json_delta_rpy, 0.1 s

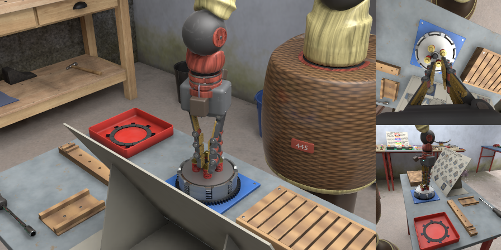R 494 -101 95, -1 0 -100, -22 98 0, 16. Camera 1154 331 620, -71 -51 -49, -57 82 -3

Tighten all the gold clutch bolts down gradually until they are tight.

{"arm": {"grip": 0.00}}
